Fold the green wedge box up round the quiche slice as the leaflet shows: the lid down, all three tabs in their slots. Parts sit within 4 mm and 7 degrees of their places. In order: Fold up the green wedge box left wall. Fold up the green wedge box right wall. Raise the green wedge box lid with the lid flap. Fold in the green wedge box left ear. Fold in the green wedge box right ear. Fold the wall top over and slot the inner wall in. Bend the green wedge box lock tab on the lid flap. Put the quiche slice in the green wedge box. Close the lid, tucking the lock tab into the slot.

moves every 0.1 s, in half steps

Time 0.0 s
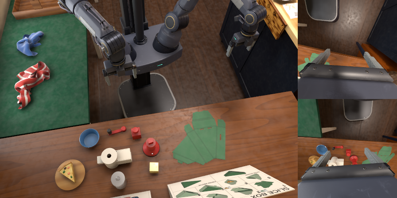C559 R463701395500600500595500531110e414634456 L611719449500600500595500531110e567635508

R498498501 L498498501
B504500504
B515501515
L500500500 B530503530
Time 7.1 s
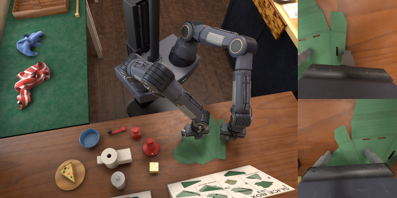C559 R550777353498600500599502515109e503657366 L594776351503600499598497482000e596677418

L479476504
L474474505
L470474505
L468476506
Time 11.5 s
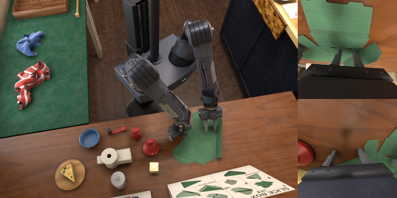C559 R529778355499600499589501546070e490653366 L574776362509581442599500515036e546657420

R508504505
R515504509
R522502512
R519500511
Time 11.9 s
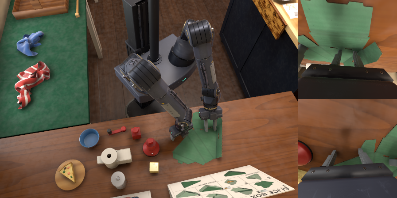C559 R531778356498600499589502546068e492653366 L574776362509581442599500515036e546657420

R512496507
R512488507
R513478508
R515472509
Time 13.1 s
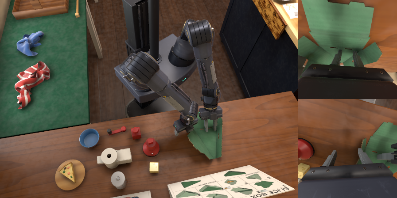C559 R536768359497600499589503546069e490649370 L574776362509581442599500515036e546657420

R518506505501498497540
R519510507499500498540
R514514507
R508508505
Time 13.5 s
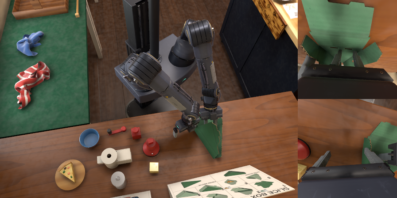C559 R539769359499600499589502546109e492649370 L574776362509581442599500515036e546657420

R501504502500500500500
R491490497
R480472491500500500500e464488504
R487448492503500493500
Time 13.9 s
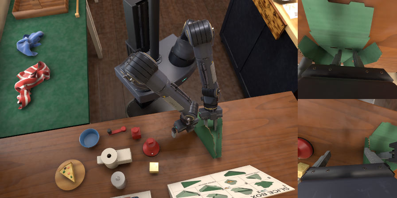C559 R536766358499600500589501546110e489648370 L574776362509581442599500515036e546657420

R496436491507500486500
R505448492512500478500
R513470494516500473500
R517480494516500470500
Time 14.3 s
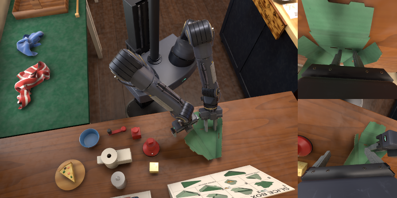C559 R538757356516598509587481545110e476646371 L574776362509581442599500515036e546657420

R520484490515500469495
R525484484515500469500
R530484473516500470478
R542488451511500481500
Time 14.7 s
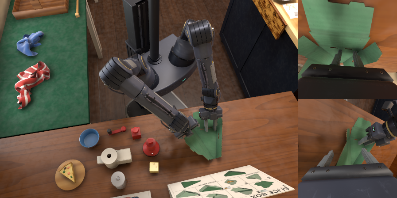C559 R543753351537591519581458542088e467650366 L574776362509581442599500515036e546657420

R551494431505500492479
R557498422498500501500
R552498423496502505500
R533498452
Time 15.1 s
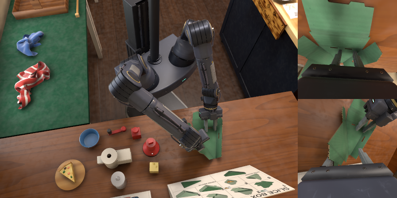C559 R554753335537591519581459542070e474658358 L574776362509581442599500515036e546657420

R511500483
R500500500498500501500
hold
R501498502
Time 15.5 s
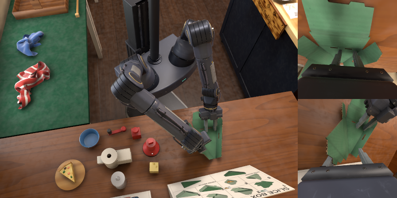C559 R555753334536591519581460542070e476659358 L574776362509581442599500515036e546657420

hold
hold
R502498503
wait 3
R510498508495500510460
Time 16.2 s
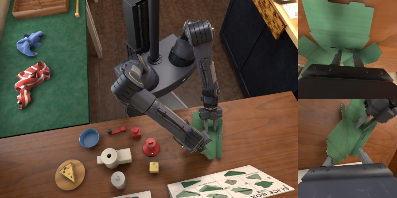C559 R555753335536591519581460542070e476659358 L574776362509581442599500515036e546657420

R519496511490502521460
R526492514486502526460
R523492514485502524460
R519494511488500522460
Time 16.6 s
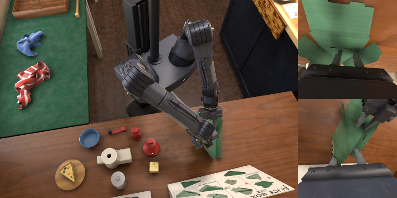C559 R559752337521597510587477544037e487656362 L574776362509581442599500515036e546657420

R515496509490500518463
R512498507493500514500
R507500507495500510500
R506508506
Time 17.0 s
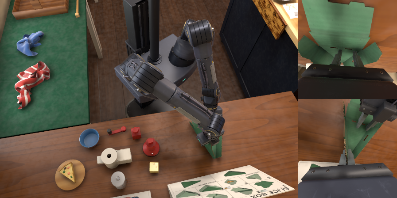C559 R562751338510599505589489545003e494655365 L574776362509581442599500515036e546657420

R502516503 L497516502
R499518503 L497504502
R499520503 L497486507506500501515
L494458528517502503500
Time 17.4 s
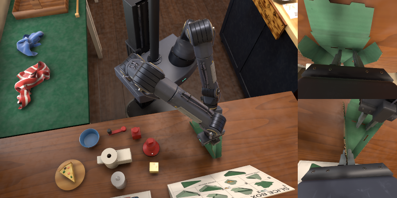C559 R562751338509599505589490545002e495655365 L574775363509582444599500515036e548656421

L497436550528502506500
L523440550534502504500e681448595
Re500510488 L550456539534502504500e672486577
L562478526535500506500
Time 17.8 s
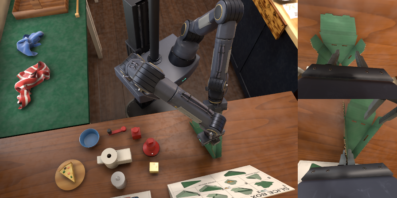C559 R562751338509600504589490545002e495655364 L578764372506593463599499514051e579646438

L560496518535500506500
L540524510525500505500
L510546505
L485542503
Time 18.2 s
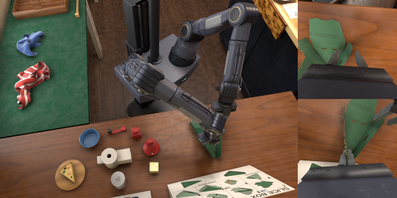C559 R562751338509600504589490545002e494656364 L586768374502598479599500514051e592652437

L469518501
L462502503
L457498504
L455500493
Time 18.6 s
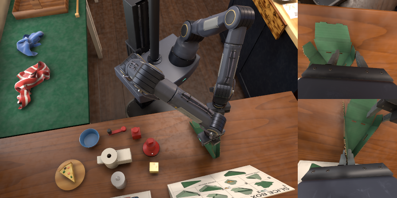C559 R562751338509599504589490545002e494656364 L579771374503598479599500514051e586651434

L456500481
L465500468500502500500
L475500461
L488498463
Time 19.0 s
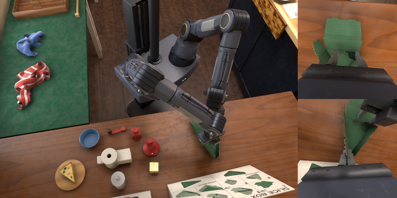C559 R562751338509599505589490545002e494656364 L572771369503598479599500513051e582653429

L497498466
L503498472
L506498480
L487486499
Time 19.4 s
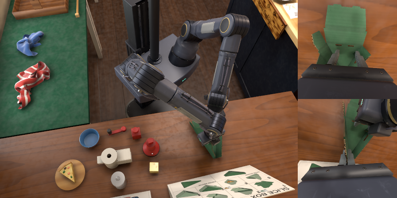C559 R562751338509599505589490545002e494656364 L572771363503598480599500513051e582656427

L462472518
L441462531494500499500
L432460535487500499500
L427476526487500499500
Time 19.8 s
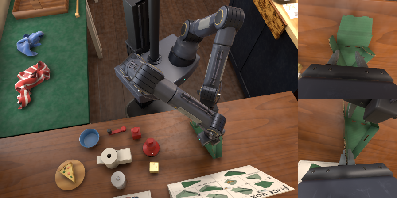C559 R562751338509599505589490545002e494656364 L561764368503597475599500513051e574648432

L426498515
L453528505503500501500
L486548500508500502500
L511542502
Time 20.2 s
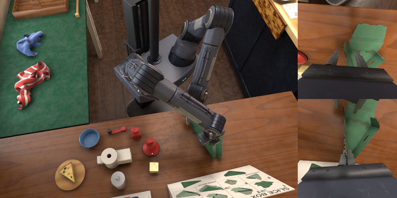C559 R562751338509599505589490545002e494656364 L551768369503597475599500513051e565649428

L524520508
L533504514
L540500517
L543500508
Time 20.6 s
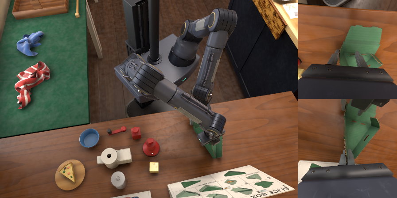C559 R562751338509599505589490545002e494656364 L557771371503597476599500513051e569650428

L547500495
L543498482
L535498473e534518494
L521500467
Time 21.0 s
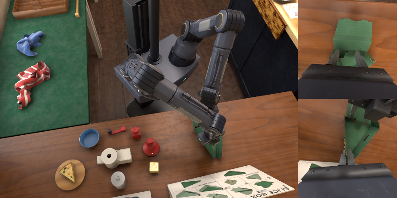C559 R562751338509599505589490545002e494656364 L565771368503597476599500513051e577652428

L514500467
L506498472
L499496479
L503482501
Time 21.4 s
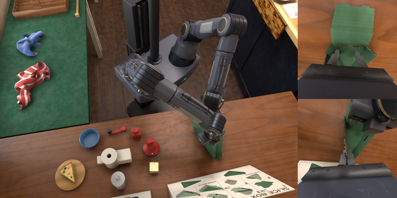C559 R562751338509599505589490545002e494656364 L567771362503597476599500513051e579655426

L511462524
L514452548504500499500
L511460564510500501540
L510480582516500502540
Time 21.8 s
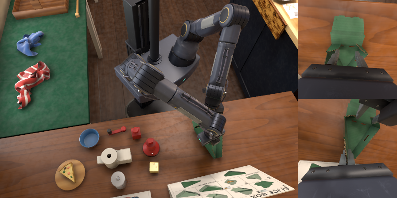C559 R562751338509599505589490545002e494656364 L569762370503598479599500513051e582649435

L511500598520500501540
L509514602521498499540
L508522600519498500540
L506540587514500500528
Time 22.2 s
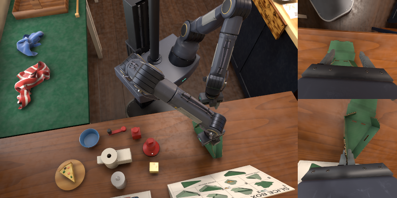C559 R562751338509599505589490545002e494656364 L572764391503600493599498514086e584645442

L503562567509500499500
L497550540504500499500
L497520517
hold
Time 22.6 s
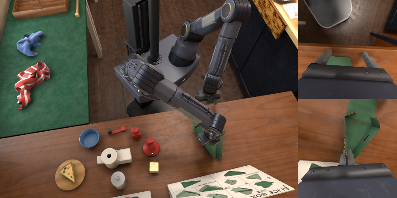C559 R562751338509599505589490545002e494656364 L572773400503600497599497514100e583647438

hold
R501504502501500502500 L499506503
R502488499503500505500 L499514503
R507468496507500510500 L500514500497500499500
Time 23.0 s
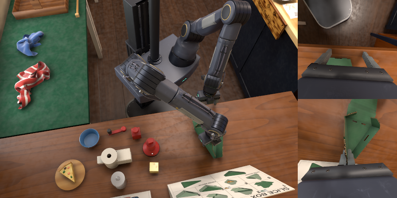C559 R563750338507600506589491545002e495656364 L572775400503600497599497514100e583647437

R509452496508500512500 L499508496492500498500
R512458500504498514500 L501504487486500497500
R510470501502498513500 L501502480483500497500
R506484501 L503498479483500497500
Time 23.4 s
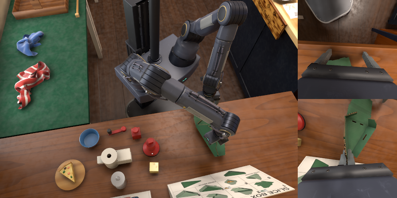C559 R565742337497599510589498545002e500657365 L572776397505599487599497514100e578647436

R501494502499500503500 L502492482484500498500
L502474482484500498500
L502458482486500497500
L501466487490500499500
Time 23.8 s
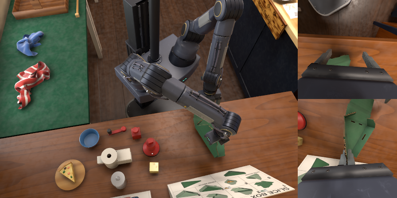C559 R565742337497600508589499545002e501657365 L573771393506597477599497514100e574643439

R499500506 L500486493496500501500
hold
L499500498
L499496498
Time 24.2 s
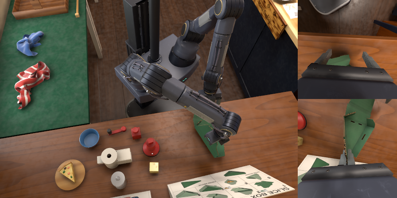C559 R565742336497600508589499545002e501657365 L573770393506597476599497513100e575642441

L502482484494500499500
L505470468489500498500
L504480462487498499500
L503506465487498499500
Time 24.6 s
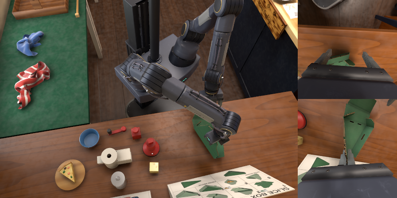C559 R565742336497600507589499545002e501657365 L574766387507595470599497513100e574641442

L504540469
L505560475494498499500
L504546488496498498500
L501516497
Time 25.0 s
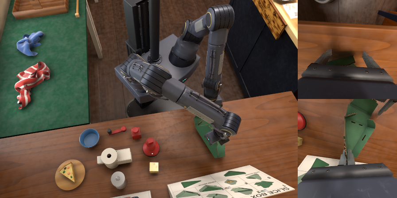C559 R565742336497600509589499545002e501657365 L574776383507594466599497513100e565647431

hold
hold
R493516504499500496500 L501500487503500501500
R489536505497500492500 L504500476506500501500
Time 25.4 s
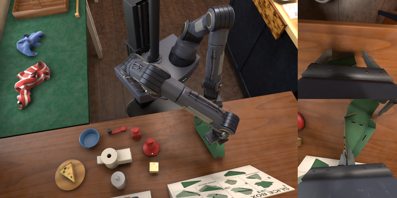C559 R564744337499600508589497545002e500657365 L574776381507594467599497513100e566648430

R486548507495502492500 L504496481508498502500
R487546509492500491500 L502488492513498501500e569510515
R489534509493500493500 L501478494516498502500e572510520
R494522506 L503472493517500503504
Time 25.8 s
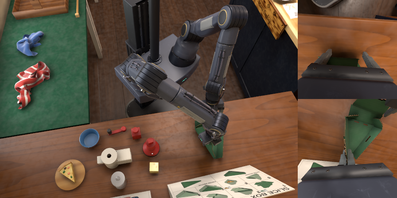C559 R562751338505600503589494544002e497656365 L575773379507597477599496514100e579649433

R498516504498498501500 L510472489514502507500
L519474485509506511506
L519482485505510511500
R501516504497500499500 L515488486502514511500
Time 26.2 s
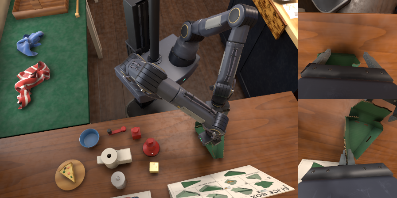C559 R562752338504600503589495545002e497656365 L578769376499599483600502507106e591652437

L511492488502516511500
L511494488502518511500
L509496485503522512500
L506498484503526515500
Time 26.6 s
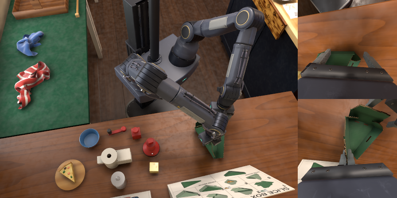C559 R562752338505600503589494544002e497656365 L580768373489598487599510492106e600658438

L505498485504530517500
L504498488503528515500
L502498492501518509500
L499500496
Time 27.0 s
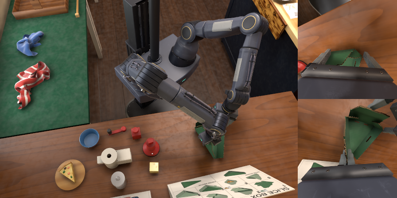C559 R562752338504600503590495544002e497656365 L581768371478597492595519476106e608665438

hold
hold
R504516507499502496500 L501500490502504506500
R511516510501504494500 L501498480502512511484
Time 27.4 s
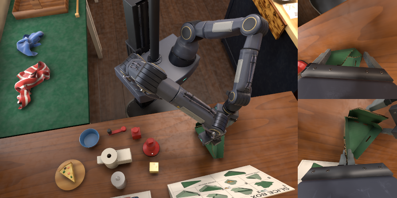C559 R563751338506600504590493543002e497656365 L581768369475597493594522474106e609667437

R514516510499504498500 L493494478503520512500
R513516508495500503500 L485490481504522514469
R510518508494500506500 L480488484508522519500
R507518507494500506500 L482490488509520521500
